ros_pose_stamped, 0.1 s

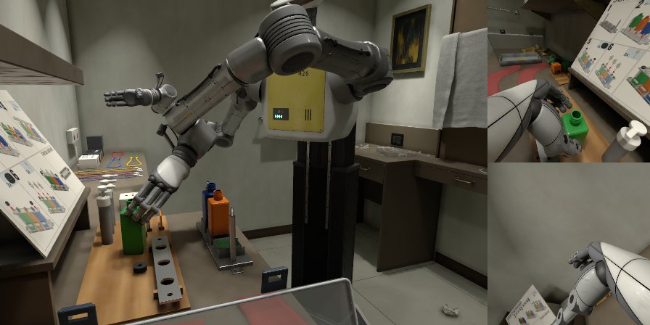R 411 -561 375, 76 65 -4, 65 -76 -9, 104, tips 9 -10 133, 25 112 135, 7 113 135, -11 113 131. L 666 -76 117, 46 -44 -77, -69 -73 0, 63, tips 12 -11 134, 25 -91 136, 7 -91 136, -12 -92 132. Base. Camera 1033 572 361, -74 -65 -20, -66 75 -1
right_pose: {position: {x: 0.4105, y: -0.5609, z: 0.3751}, orientation: {x: -0.685, y: -0.219, z: -0.640, w: 0.269}}
right_gripper: {position: 0.1037}
right_thumb: {thumb_x: 0.0088, thumb_y: -0.0100, thumb_z: 0.1331}
right_index: {index_x: 0.0249, index_y: 0.1122, index_z: 0.1349}
right_middle: {middle_x: 0.0065, middle_y: 0.1127, middle_z: 0.1353}
right_ring: {ring_x: -0.0114, ring_y: 0.1131, ring_z: 0.1313}
left_pose: {position: {x: 0.6661, y: -0.0756, z: 0.1166}, orientation: {x: 0.874, y: -0.347, z: 0.315, w: 0.127}}
left_gripper: {position: 0.0633}
left_thumb: {thumb_x: 0.0121, thumb_y: -0.0112, thumb_z: 0.1340}
left_index: {index_x: 0.0248, index_y: -0.0907, index_z: 0.1358}
left_middle: {middle_x: 0.0065, middle_y: -0.0907, middle_z: 0.1356}
left_ring: {ring_x: -0.0115, ring_y: -0.0915, ring_z: 0.1317}
base: {forward: 0.0000, left: 0.0000, turn_left: 0.000}

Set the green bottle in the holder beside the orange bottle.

right_pose: {position: {x: 0.4105, y: -0.5606, z: 0.3752}, orientation: {x: -0.685, y: -0.220, z: -0.641, w: 0.269}}
left_pose: {position: {x: 0.6751, y: -0.0839, z: 0.1026}, orientation: {x: 0.874, y: -0.347, z: 0.316, w: 0.127}}
left_gripper: {position: 0.0637}
left_thumb: {thumb_x: 0.0124, thumb_y: -0.0109, thumb_z: 0.1340}
left_index: {index_x: 0.0248, index_y: -0.0909, index_z: 0.1358}
left_middle: {middle_x: 0.0065, middle_y: -0.0909, middle_z: 0.1356}
left_ring: {ring_x: -0.0115, ring_y: -0.0917, ring_z: 0.1317}
base: {forward: -0.0002, left: 0.0000, turn_left: 0.000}
